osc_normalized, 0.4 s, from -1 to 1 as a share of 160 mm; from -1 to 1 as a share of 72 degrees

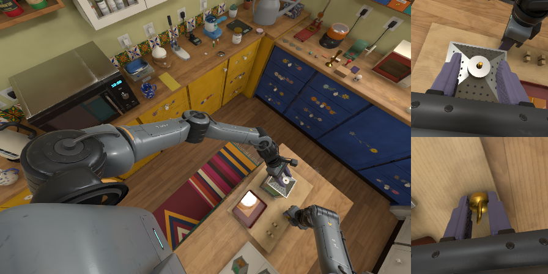R 537 -234 31, 0 0 -100, -1 -100 0, 27. L 588 -68 190, 18 -74 -64, -97 -24 0, 52. Base. Camera 195 50 958, 25 35 -90, 81 -58 0

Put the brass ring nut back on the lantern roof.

[0.004, -0.001, 0.362, 0.000, -0.001, 0.127, 1.00, -0.083, 0.341, -0.051, -0.009, -0.002, 0.000, -0.58, 0.000, 0.000, 0.000]
